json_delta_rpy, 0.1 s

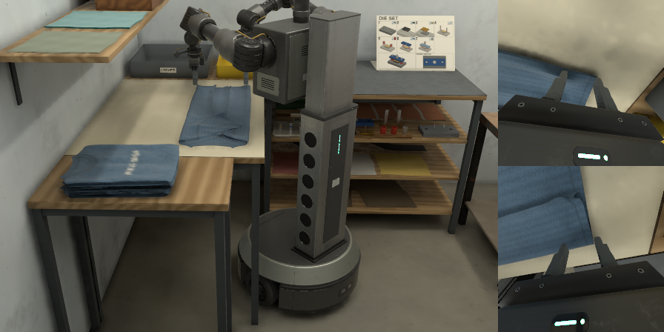R 481 -114 52, 0 0 -100, 72 -70 0, 50. L 639 70 52, 0 0 -100, 75 -66 0, 50. Base. Camera -1279 1518 803, 65 -61 -45, -68 -73 0

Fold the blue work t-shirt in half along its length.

{"right": {"position": {"x": 1.0, "y": 0.3, "z": -1.6}, "rotation": {"roll": 0.3, "pitch": 0.1, "yaw": 0.0}}, "left": {"position": {"x": -0.6, "y": -4.9, "z": -1.1}, "rotation": {"roll": 0.3, "pitch": 0.1, "yaw": -0.1}}}
